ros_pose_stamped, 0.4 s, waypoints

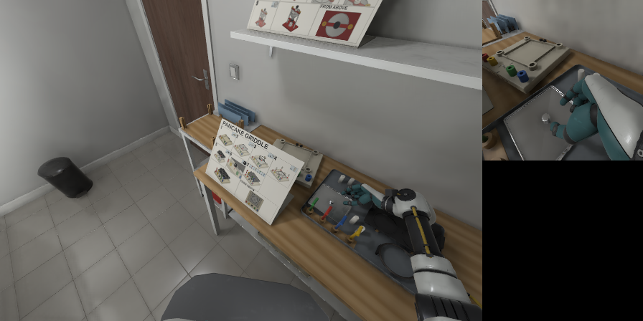R 527 -384 911, 8 66 -74, 99 -12 0, 20, tips 15 22 124, 15 72 126, 6 44 74, -10 40 67, -21 39 60. Base. Head 7 46. Camera 71 5 1556, 69 9 -72, 13 -99 0
pose: {position: {x: 0.5269, y: -0.3836, z: 0.9108}, orientation: {x: -0.698, y: -0.620, z: -0.268, w: 0.237}}
gripper: {position: 0.0203}
thumb: {thumb_x: 0.0153, thumb_y: 0.0224, thumb_z: 0.1240}
index: {index_x: 0.0150, index_y: 0.0718, index_z: 0.1257}
middle: {middle_x: 0.0062, middle_y: 0.0436, middle_z: 0.0745}
ring: {ring_x: -0.0097, ring_y: 0.0404, ring_z: 0.0666}
little: {little_x: -0.0215, little_y: 0.0392, little_z: 0.0601}
base: {forward: 0.0000, left: 0.0000, turn_left: 0.000}
head: {pan: 0.130, tilt: 0.800}

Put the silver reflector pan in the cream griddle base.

pose: {position: {x: 0.5302, y: -0.3462, z: 0.8704}, orientation: {x: -0.698, y: -0.619, z: -0.269, w: 0.238}}
gripper: {position: 0.0205}
thumb: {thumb_x: 0.0152, thumb_y: 0.0221, thumb_z: 0.1240}
index: {index_x: 0.0152, index_y: 0.0717, index_z: 0.1253}
middle: {middle_x: 0.0061, middle_y: 0.0436, middle_z: 0.0746}
ring: {ring_x: -0.0098, ring_y: 0.0400, ring_z: 0.0661}
little: {little_x: -0.0213, little_y: 0.0391, little_z: 0.0596}
base: {forward: 0.0000, left: -0.0002, turn_left: 0.000}
